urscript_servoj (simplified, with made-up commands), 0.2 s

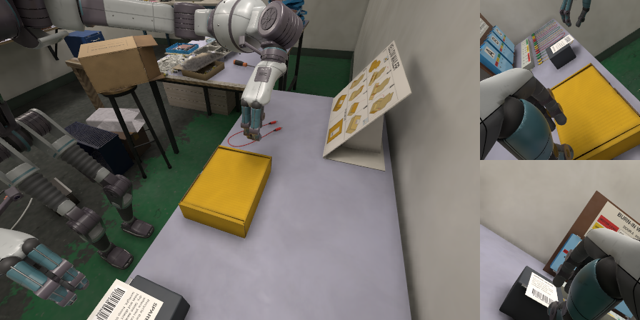R joints 15 50 -7 137 -8 -50 55, 619 -305 125, 61 -2 -79, 79 -1 61, 24, tips 21 36 153, 30 80 154, 5 80 154. L joints 99 41 -67 78 106 -77 -59, 808 166 176, 0 -2 -100, 0 100 -2, 32, tips 21 -32 153, 30 -84 155, 6 -84 155. Torso joints 434. Base. Camera 961 -302 533, -29 66 -70, 93 36 -5
right: servoj([0.2579, 0.8720, -0.1225, 2.3906, -0.1381, -0.8678, 0.9567])
right: rq_move(204)
right: set_thumb([0.021, 0.036, 0.153])
right: set_index([0.030, 0.080, 0.154])
right: set_middle([0.005, 0.080, 0.154])
left: servoj([1.7313, 0.7075, -1.1664, 1.3534, 1.8539, -1.3354, -1.0222])
left: rq_move(187)
left: set_thumb([0.021, -0.032, 0.153])
left: set_index([0.030, -0.084, 0.155])
left: set_middle([0.006, -0.084, 0.155])
set_torso([0.434])
set_base([0.000, 0.000, 0.0000])

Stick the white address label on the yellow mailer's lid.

right: servoj([0.1981, 0.7779, -0.0970, 2.3561, -0.2942, -0.7369, 0.9784])
right: set_thumb([0.021, 0.035, 0.153])
right: set_index([0.030, 0.080, 0.155])
left: servoj([1.7316, 0.7094, -1.1666, 1.3571, 1.8530, -1.3345, -1.0191])
left: rq_move(188)
left: set_index([0.029, -0.084, 0.155])
left: set_middle([0.006, -0.083, 0.154])
set_base([0.000, 0.000, -0.0002])
